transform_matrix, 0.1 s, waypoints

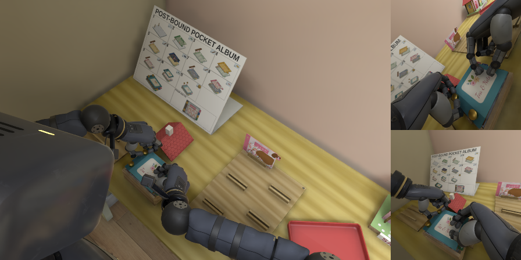R 405 103 89, 8 70 -71, 100 -9 1, 9, tips 15 35 124, 23 58 126, 6 59 125, -10 40 66, -21 39 60. L 467 181 66, 0 -1 -100, -73 69 -1, 5, tips 18 -32 106, 18 -61 107, 6 -43 74, -10 -40 66, -22 -39 59. Base. Camera 61 -177 896, 54 26 -80, 45 -89 2
right matrix: 0.057 0.995 0.076 0.405 0.706 -0.094 0.702 0.103 0.706 0.014 -0.709 0.089; gripper: 0.009; thumb: 0.015 0.035 0.124; index: 0.023 0.058 0.126; middle: 0.006 0.059 0.125; ring: -0.010 0.040 0.066; little: -0.021 0.039 0.060
left matrix: -0.686 -0.728 0.001 0.467 -0.728 0.686 -0.007 0.181 0.004 -0.006 -1.000 0.066; gripper: 0.005; thumb: 0.018 -0.032 0.106; index: 0.018 -0.061 0.107; middle: 0.006 -0.043 0.074; ring: -0.010 -0.040 0.066; little: -0.022 -0.039 0.059
base: 0.000 0.000 0.000

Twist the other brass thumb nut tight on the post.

right matrix: 0.070 0.995 0.072 0.405 0.706 -0.101 0.701 0.103 0.705 0.002 -0.710 0.085; gripper: 0.010; index: 0.023 0.058 0.125; middle: 0.005 0.062 0.126; ring: -0.010 0.040 0.067
left matrix: -0.872 -0.489 -0.006 0.467 -0.489 0.872 0.000 0.181 0.006 0.003 -1.000 0.061; gripper: 0.000; thumb: 0.020 -0.052 0.094; index: 0.022 -0.041 0.095; middle: 0.006 -0.043 0.071; ring: -0.010 -0.040 0.063; little: -0.021 -0.039 0.056
